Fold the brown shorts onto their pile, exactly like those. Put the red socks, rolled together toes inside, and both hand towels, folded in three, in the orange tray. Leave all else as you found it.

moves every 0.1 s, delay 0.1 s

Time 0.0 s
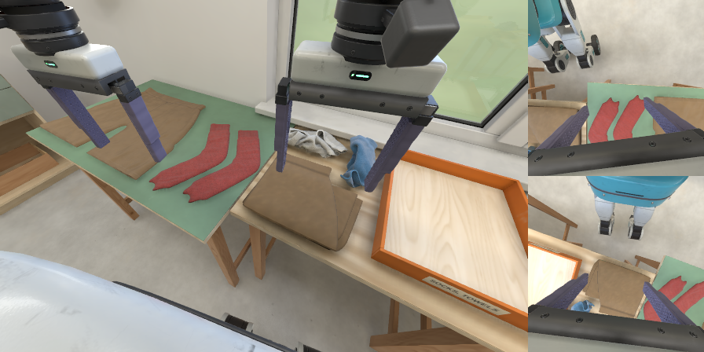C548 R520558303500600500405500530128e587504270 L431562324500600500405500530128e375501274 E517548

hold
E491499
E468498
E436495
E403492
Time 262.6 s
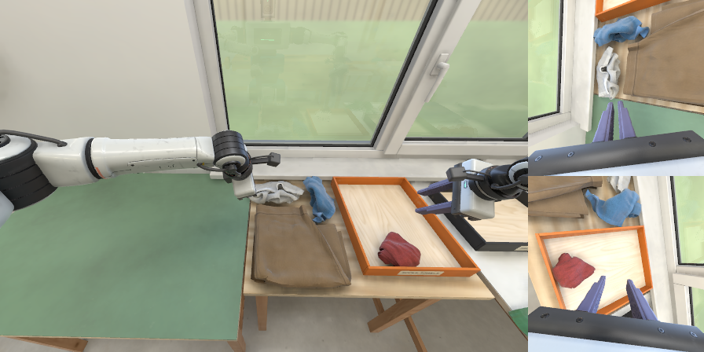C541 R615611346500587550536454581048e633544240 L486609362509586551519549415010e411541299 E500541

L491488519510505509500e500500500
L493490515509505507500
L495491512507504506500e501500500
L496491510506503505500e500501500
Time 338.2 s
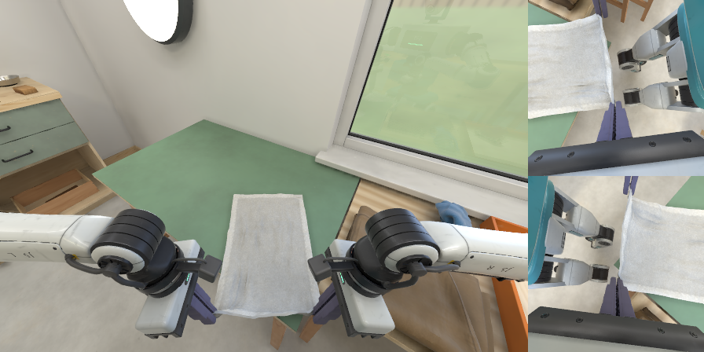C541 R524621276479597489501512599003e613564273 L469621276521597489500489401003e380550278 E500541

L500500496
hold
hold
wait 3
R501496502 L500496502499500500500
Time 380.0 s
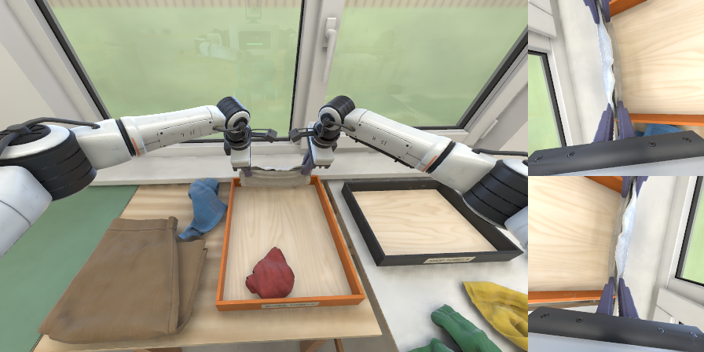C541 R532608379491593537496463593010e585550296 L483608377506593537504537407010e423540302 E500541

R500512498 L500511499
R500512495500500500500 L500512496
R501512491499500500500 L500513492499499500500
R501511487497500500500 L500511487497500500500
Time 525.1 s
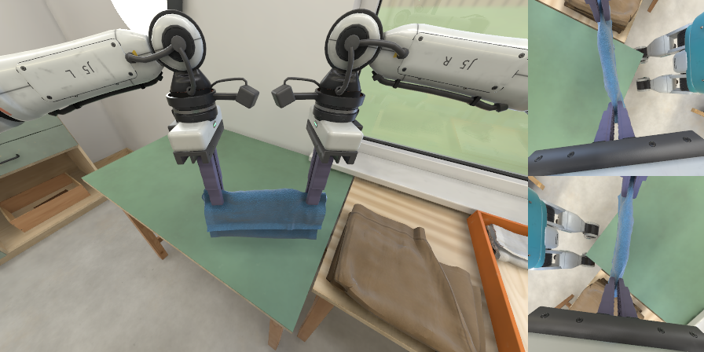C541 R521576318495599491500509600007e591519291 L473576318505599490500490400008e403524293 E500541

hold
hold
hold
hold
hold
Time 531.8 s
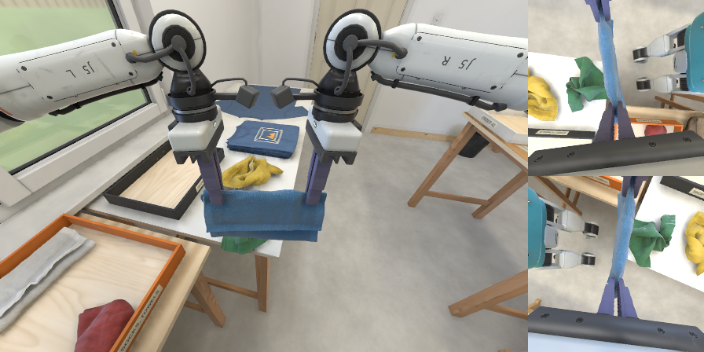C541 R521576317496599491500509600007e591519291 L473576318505599490500490400008e403524293 E500541

B553500500
B546500500
B539500500
B531500499
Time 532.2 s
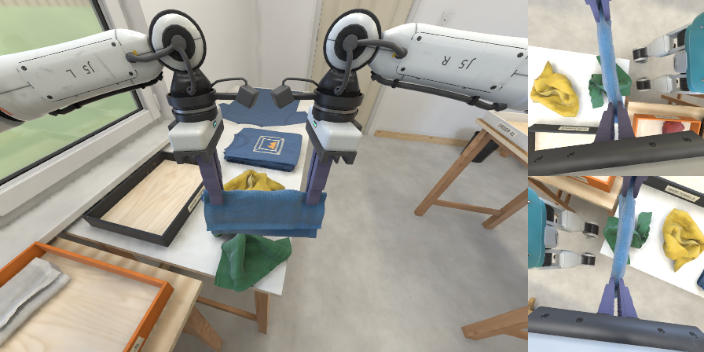C541 R521576317496599491500509600007e591519291 L473576318505599490500490400008e403524293 E500541

B522500500
B512500500
B504500501
B500500505
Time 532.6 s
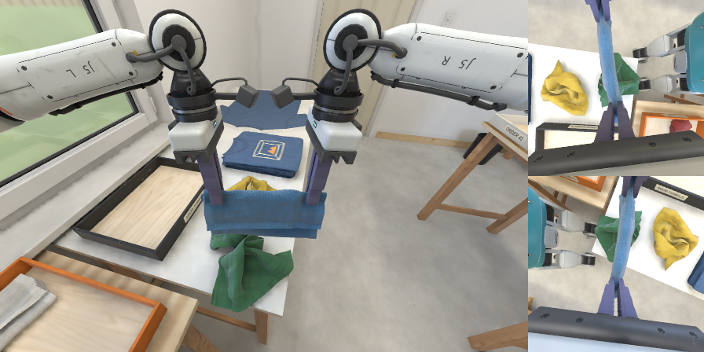C541 R521576317496599491500509600007e591519291 L473576318505599490500490401008e403524293 E500541

B499500513
B500500521
R500500500500500500500 B501500529
R500500500 L499500500 B501500537
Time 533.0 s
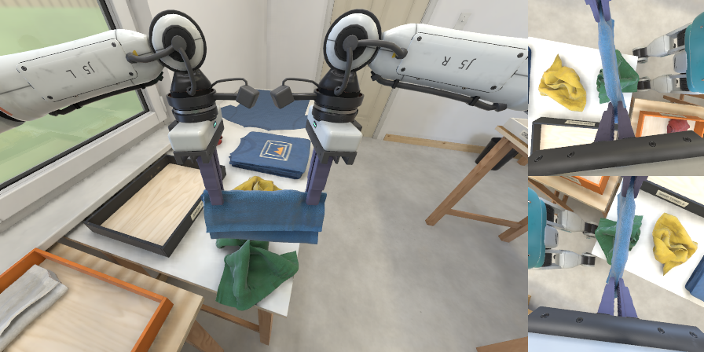C541 R521576317496599491500509600007e592519290 L473576318505599490500490400008e403524294 E500541

R499500500 B500500544
B500500550
B500500556
L500500500500499500500 B500500562
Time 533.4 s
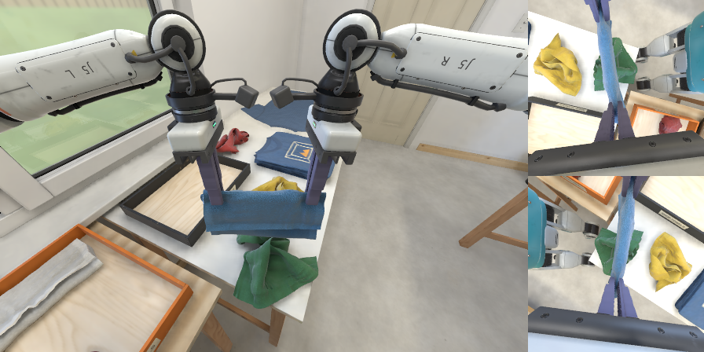C541 R521576317496599491501509600007e591519291 L472576318505599490500490400008e402524293 E500541

R500500500500499500500 B500500567
R499500500 B500500571
L499500500 B500500575
Le500496499 B500500577
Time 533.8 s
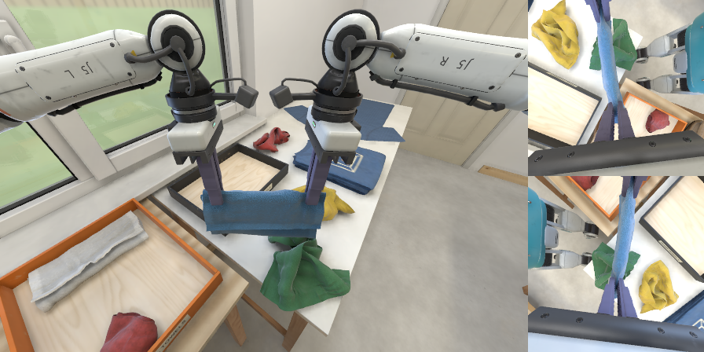C541 R521576317496599491500509600007e593519289 L472576318505599490500490400008e405524296 E500541

B500500579
B500500580
B500500581
R500500500500499501500 B500500581
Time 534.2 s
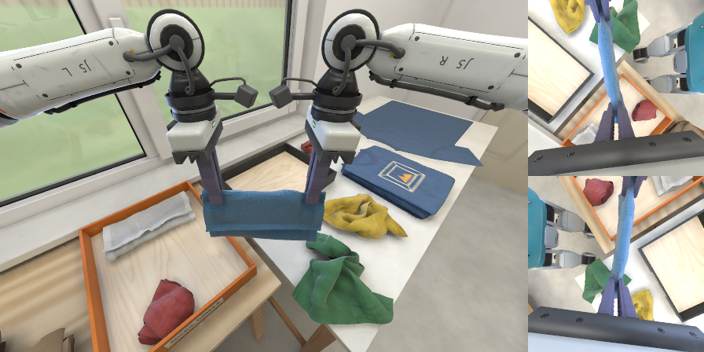C541 R521576317496599490500510600007e591519292 L472576318505599490500490400008e402523293 E500541

B500500579
B500500577
B500500574
B500500570
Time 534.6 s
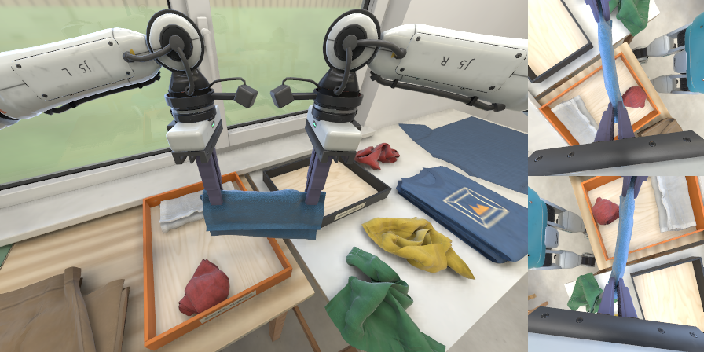C541 R521576317495599490500510600007e593519289 L472576318505599490500490400008e404523296 E500541

B500500566
B500500561
B500500556
B500500549
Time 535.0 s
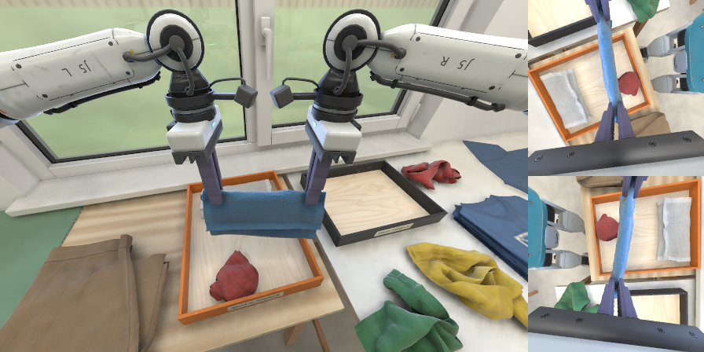C541 R521576317495599490500510600007e593519289 L472576318505599490500490400008e404523295 E500541

R501499500 B500500542
L501500500 B500500535
B500500528
B500500520
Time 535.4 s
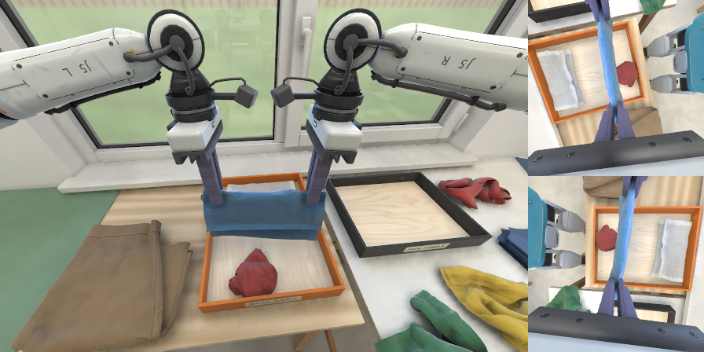C541 R521576318495599490500510600007e592519290 L472576318505599490500490400008e403523294 E500541

B500500512
R501500500 L501499500
hold
hold
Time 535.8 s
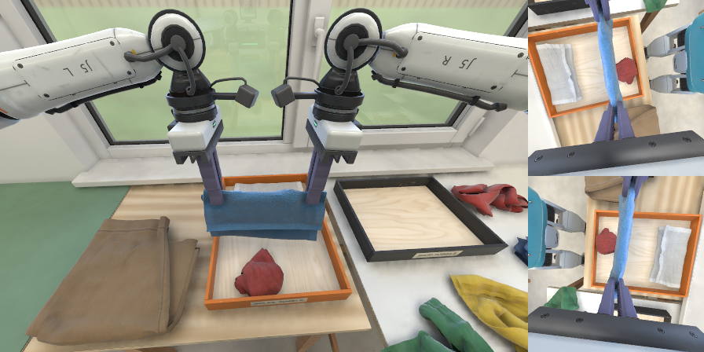C541 R521576318495599490500510600007e591519291 L473576318505599490500490400008e402523293 E500541

hold
hold
hold
hold
hold
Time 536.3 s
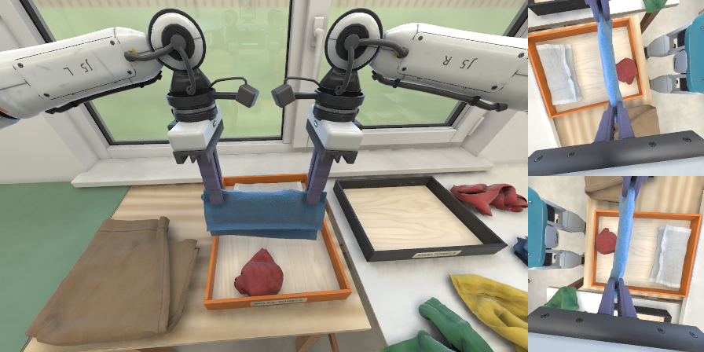C541 R521576318495599490500510600007e591519291 L473576318505599490500490400008e402523293 E500541

hold
R502502501 L502502500
R504505503500499500500 L504505501500499500500
R506508504 L505508502
R507510505499498500500 L506509502499499500500
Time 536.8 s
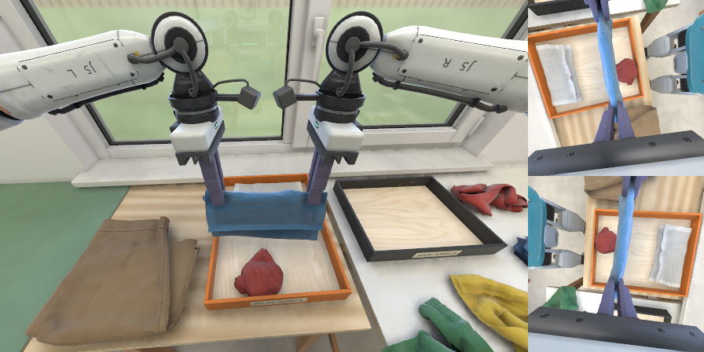C541 R522577318495599490499510600007e592520291 L474577318505599490501490400008e403524294 E500541

R508512506 L508512502499498500500
R509514507499498500500 L508514503
R508515506 L507515503500498499500
R507516505500498500500 L507516503499498499500
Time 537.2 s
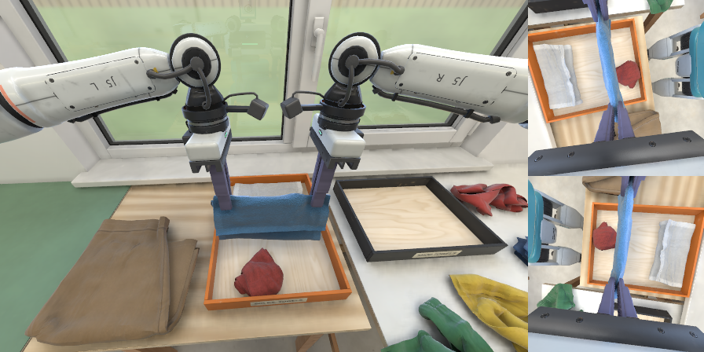C541 R526583321495599489497511599007e594524291 L477583319505599489503489401008e406527295 E500541

R506516505500497500500 L505516503499498500500
R504516504499497500500 L504516503500498500500
R502516504 L502516502500498500500
R501517503499499500500 L501517501499499500500
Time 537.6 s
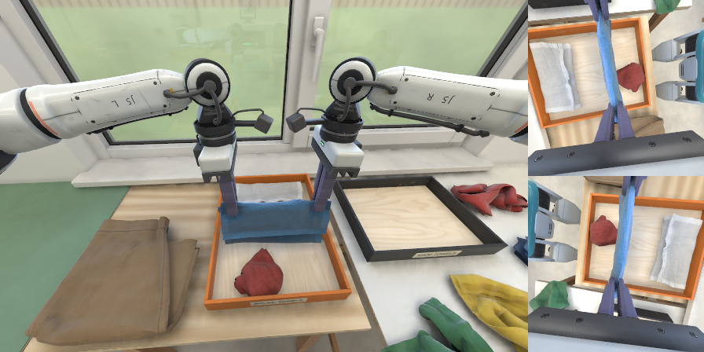C541 R528590323495599488494512599007e595527292 L479590320506599489505488401008e407530297 E500541

R500518502499499500500 L500518502498499500500
R500519502499499500500 L500519502
R500518502498499500500 L500518502499500500500
R500517502 L500517502498500500500
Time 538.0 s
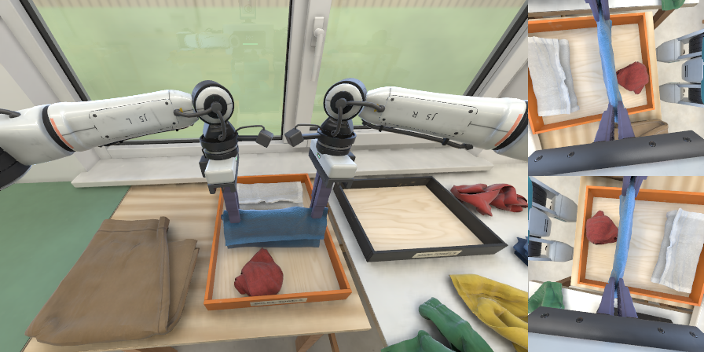C541 R528598324496599486494514599007e594532293 L479598321506599486506486401008e408535297 E500541

R500516504498500500500 L499516504
R500515506497500500500 L499515506498500499500
R500514509497500500500 L499514510497500499500
R499513512497499499500 L499512513496499500500
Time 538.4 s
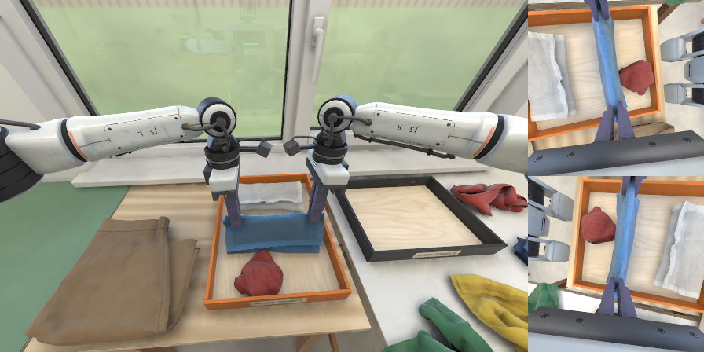C541 R528605326496598482494518598007e591535295 L479606323507598483506483402008e410539298 E500541

R499512515497499499500 L500512514496499500500
R499511515497500500500 L500512515497500500500
R500512514497500500500 L499512515498500500500
R500512514498500500500 L499512514498500500500
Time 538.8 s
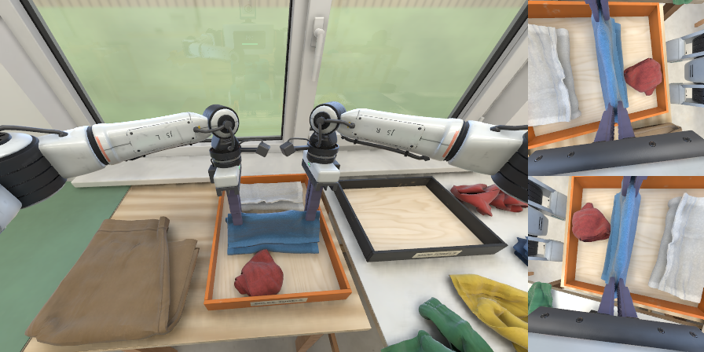C541 R528611333496597477494523597007e584539297 L479611330507597478506477403008e415542300 E500541

R499512514498500500500 L499512514498500500500
R500512513498499500500 L499512514498500500500
R500512513498499500500 L499512513498500500500
R499512513498500500500 L500512512498500500500
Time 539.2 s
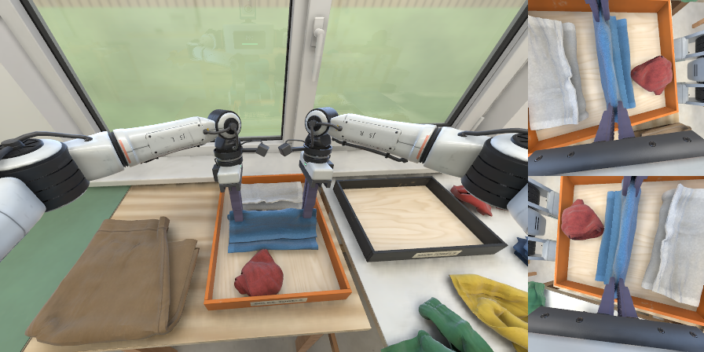C541 R528616339496596474493526596007e577542300 L479616336507596474506474404008e421545301 E500541

R499513512 L499513512
R500513511 L499514512
R500512509 L500512510
R500510508 L500510508
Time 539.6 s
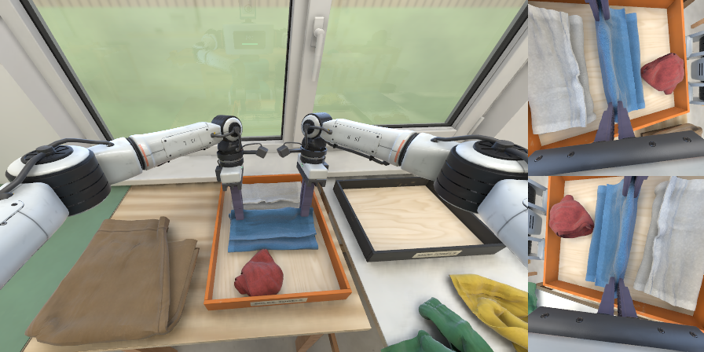C541 R527622344496596472494527596007e571546301 L478622341507596473506472404008e427548302 E500541

R500508506 L500508505
R500506504 L500506504
R500503502
hold
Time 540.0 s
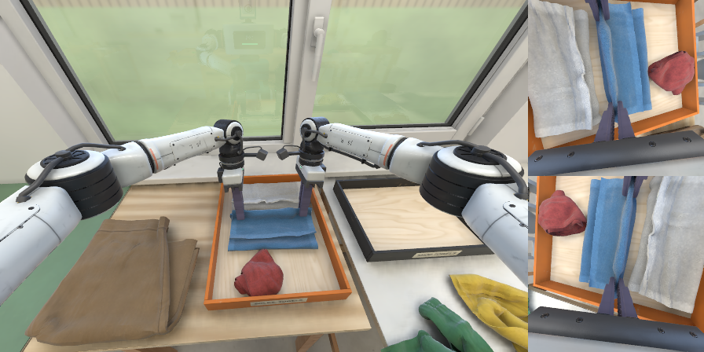C541 R527625346496596473494527596007e568547301 L478625343507596473506473404008e429549302 E500541

R500500500
R500500500499500499500
hold
hold
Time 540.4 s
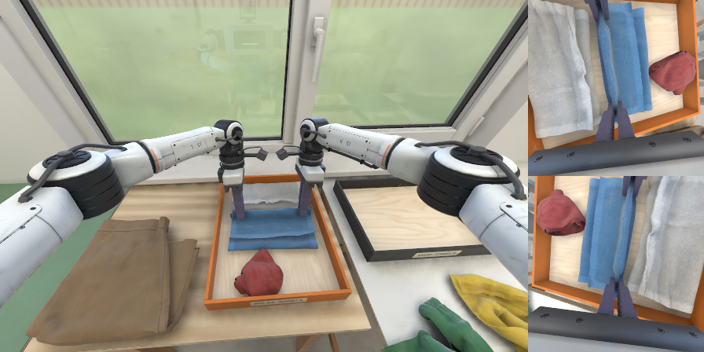C541 R527625347497596472494527596007e567547301 L478625343507596473506473404008e429549302 E500541

L500500500500500500497
R500499500500500501505 L500500501500500500504
R500499501501500501500
R500499501501500500508 L500499501501500500507
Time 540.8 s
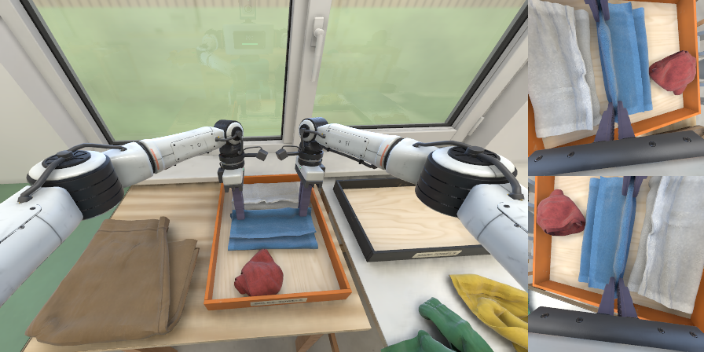C541 R527625347497596472494527596007e567547301 L478625344507596473506473404008e430549302 E500541

R500498502501500500500 L499498502
R500498503501500500507 L499498503501500500515
R500498503501500500500 L500498503
R499499503501500500506 L501498504501500500506
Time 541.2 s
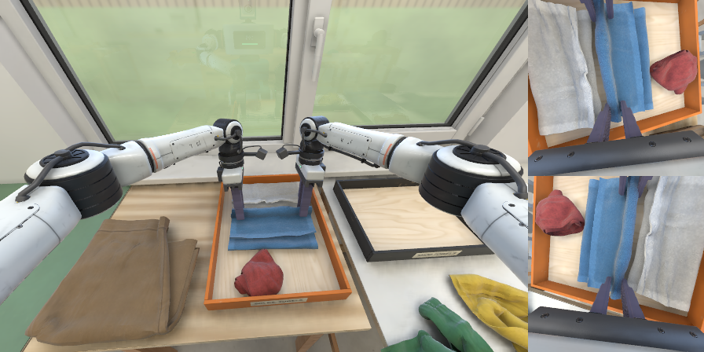C541 R527624348496597474494525597022e568547301 L478625345507597475506474404022e429549302 E500541

R500498504502500501500 L500498505502500501500
R500498505503500501505 L500498505503500501505
R500498507504500500500 L500498506504500500500
R499498507504500500504 L499498507504500500503
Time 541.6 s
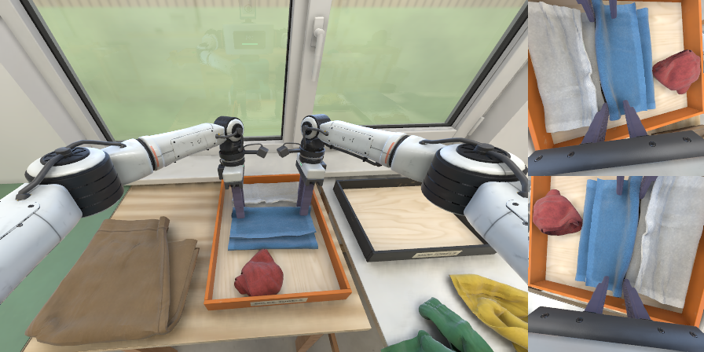C541 R527624349495597477494522597033e569546301 L478624346506597478506477403033e429548302 E500541

R500497507504500500500 L499498507503500500500
R500496507504500500500 L500496507504500500500
R500494506503500500500 L500494506504500500500
R500493506503500500500 L499493506504500500503
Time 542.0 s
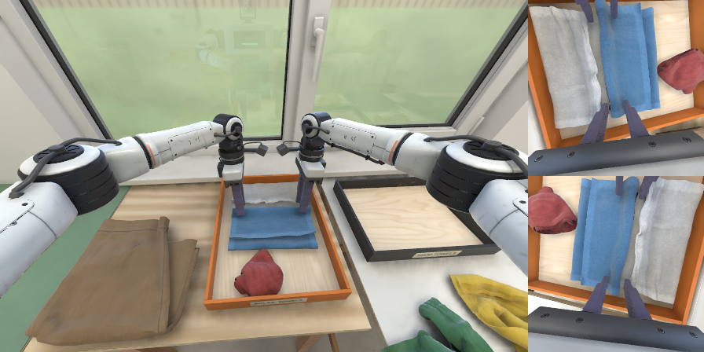C541 R527622353496599484494516599037e570544301 L478622350506599484506484401036e427546302 E500541

R500493505503500501500 L500493505503500500500
R500493504503500501503 L500493504502500500500
R500494504 L500494503502500500500
R499495502502500500500 L500495503
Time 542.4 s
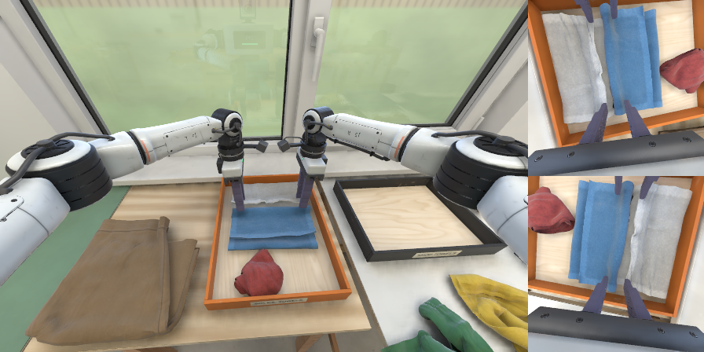C541 R527619355495599488494511599037e572543301 L478619352506599488506488401039e426544302 E500541

R499497501
hold
hold
hold
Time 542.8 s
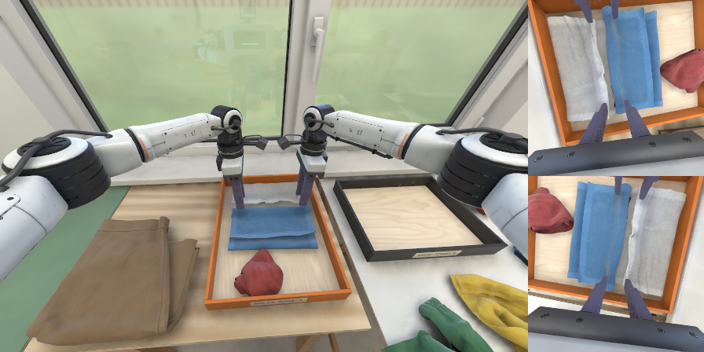C541 R527618355495599490494510599040e572542301 L478618353506599489506489401039e426544302 E500541

R500494498 L497492498501500501500
R501486497501501500500 L494483496502500502500
R502478495502501500500 L490473493502500502500
R502473493502501500500e514481496 L486469491502501503500
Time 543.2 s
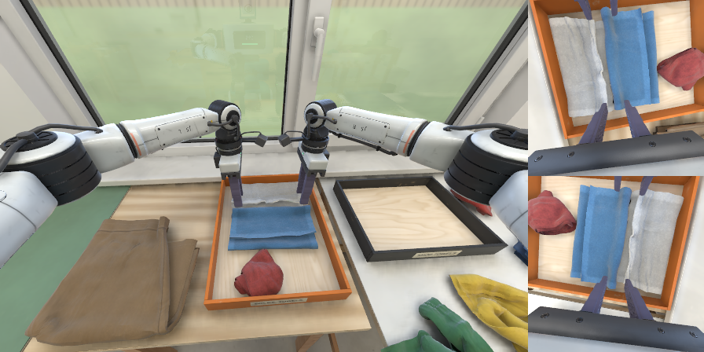C541 R527612354495599491495509599040e576539300 L475611351504600492506491401039e422540301 E500541

R504469491502501500500 L481472489503501504500
R507467489503501500504 L476479486504501505500
R509467487504500500500 L471489484503500506500
R511468486505500501508 L469497483502500507500
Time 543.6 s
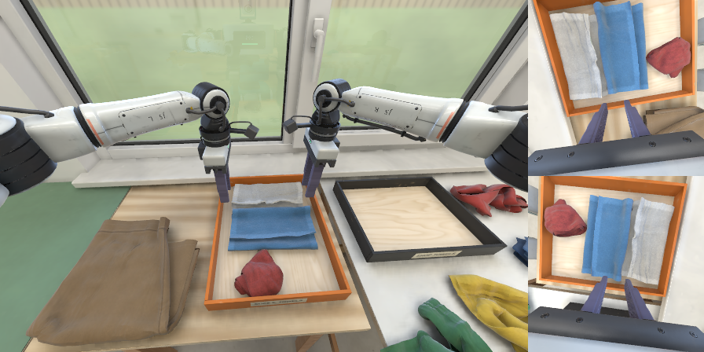C541 R529601350495600496496504600040e582533298 L467603346498600497505497400039e413535299 E500541

R515470484505500501500 L466500482502500508500
R519472483505500501511 L463500482502500508500
R522473482505500501500 L460500481503500508500e473491485
R525475481505500501504 L457501480503500508500
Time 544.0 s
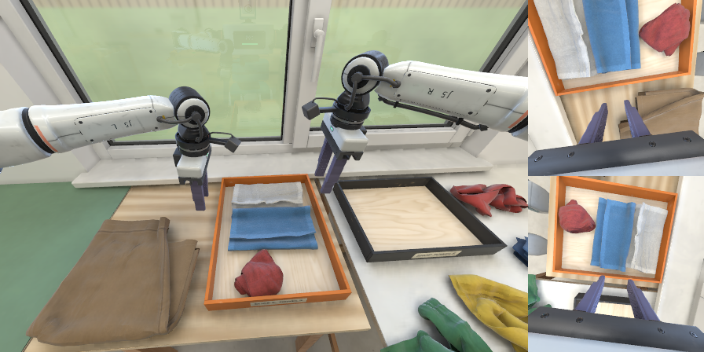C541 R538585342493600506496494600052e599525288 L449602337485599502505503400039e398531292 E500541

R528476480505500501500 L454500479502500508500
R529478480504500501500 L453500478502499508500
R528483481503500501500 L457501480502499507500
R525488483503500501504 L462501483501500506500
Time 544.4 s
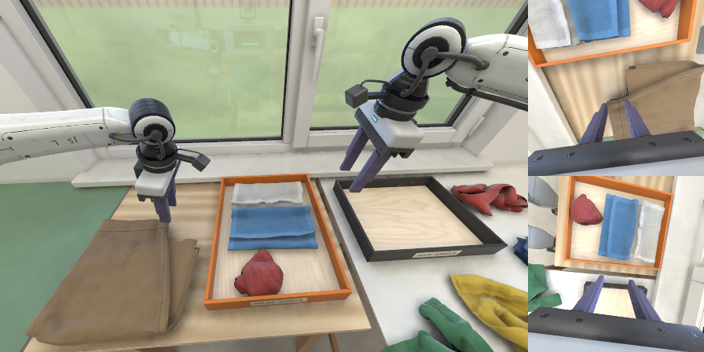C541 R550576333491599514496486599056e613523276 L429602328474596506505508400039e384530282 E500541

R520492486502500500500e517498479 L470501487501500505500
R515494490501500500500 L478501491501500504500
R507497495 L488501495
R502499499500500500500
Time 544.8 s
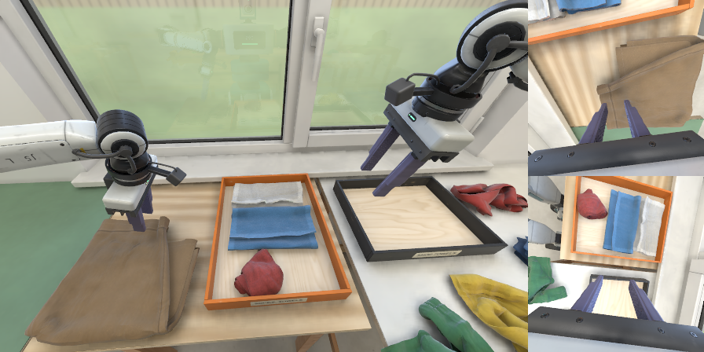C541 R557573329490598516496483598060e618523270 L419602323469595508505510401039e379530277 E500541

hold
hold
hold
L496502501499499501500
L492505503499498501495
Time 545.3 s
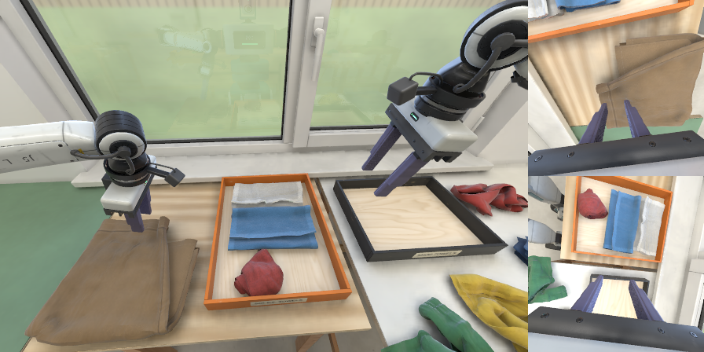C541 R557573329491598516496483598060e618523269 L419602323468595507505509401039e378530276 E500541

L489507504499496501500
L486509505499495501490
L485511506499495502500
L486513507498494503495
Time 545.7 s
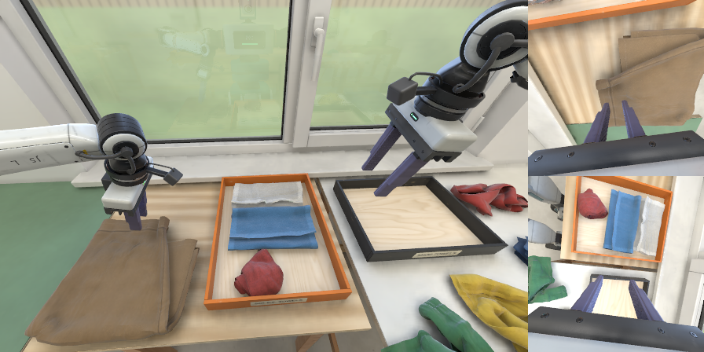C541 R557573329491598516496483599060e618523269 L414605325467594504510508401029e378531276 E500541

L489513507498493503500
L491512506499494502500
L495512504499496501500
L499512503499497501500
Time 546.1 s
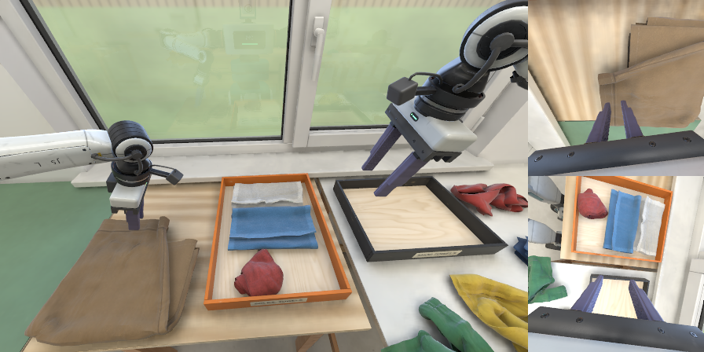C541 R557573329491598516496483599060e618523269 L408612328463593497520505402024e381534279 E500541

L503512503500498501500
L506512503500500500497
L506509502500500500500
L507506502
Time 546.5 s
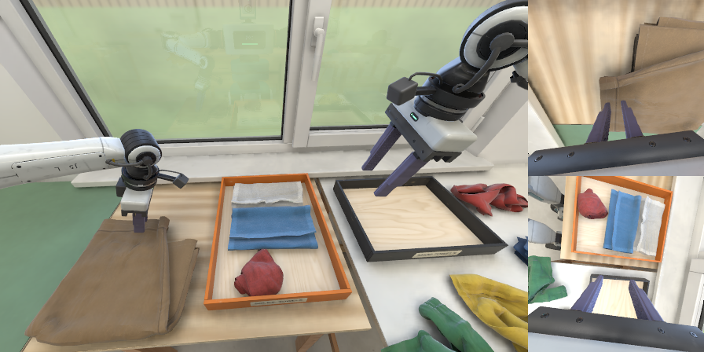C541 R557573329491598516496483599060e618523269 L410616329462592496522505403024e383536281 E500541

L508504503
L509502503e507496506
L511501502e507497506
L512500502
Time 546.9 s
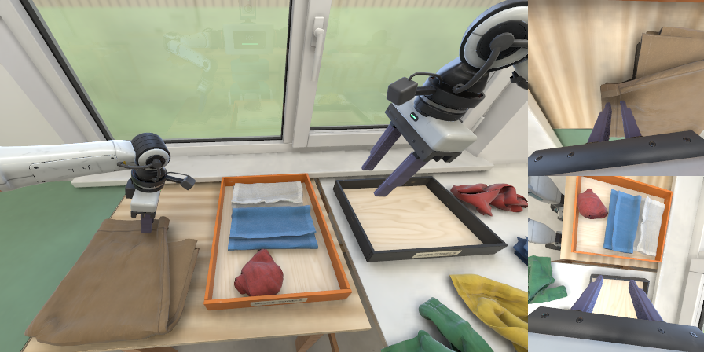C541 R557573329491598516496483598060e618523269 L413619330462592496522505403021e385536284 E500541

R500501500 L512501502
L512500503
L512500503
L512501503
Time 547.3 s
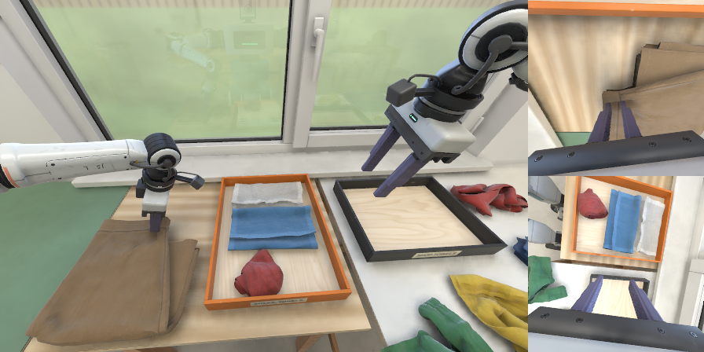C541 R557573329491598516496483599060e618523269 L419619331462592496522505403021e390537287 E500541

L513502503
L513501503
L512501503
L512502502
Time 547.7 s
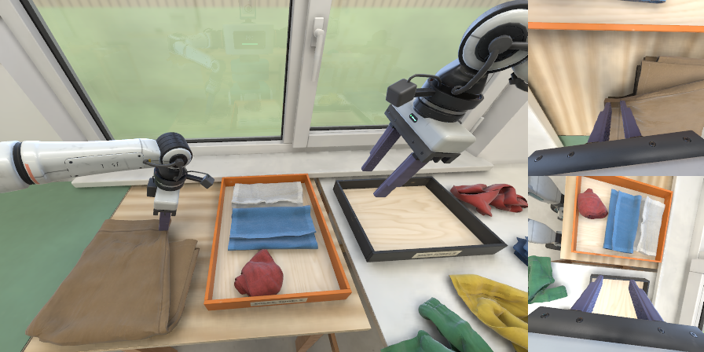C541 R557573329491598516496483599060e618523269 L425619333462592496522505403021e394538290 E500541

L512502502
L512501502
L511499501
L510497501
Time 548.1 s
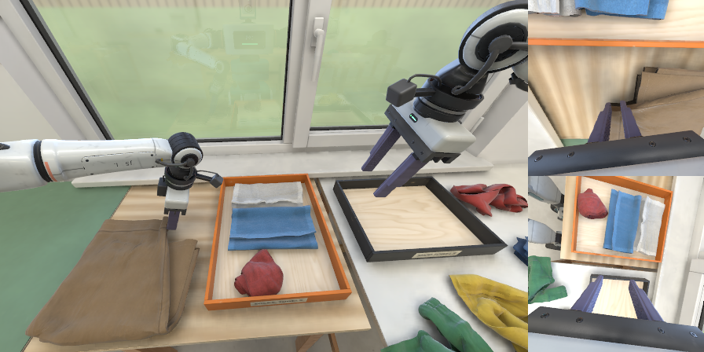C541 R557573329491598516496483599060e618523269 L430620334462592496522505403021e398538293 E500541

L510494501
L509490500
L507488500
L504487499501501499506
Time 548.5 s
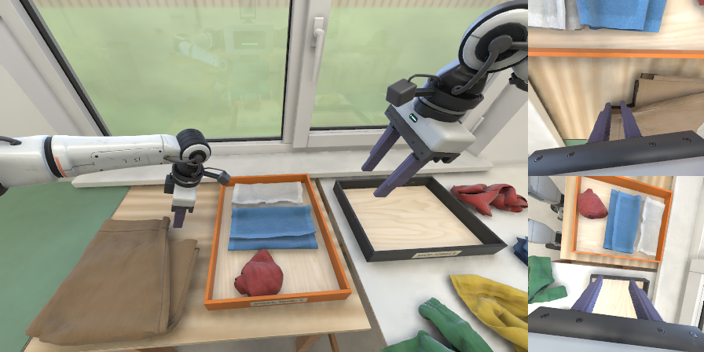C541 R557573329491598516496483599060e618523269 L434617334462592496522505403021e400537294 E500541

L500487498501503499500
L497486496501505499510
L494486494501506498500
L491485493501505498504
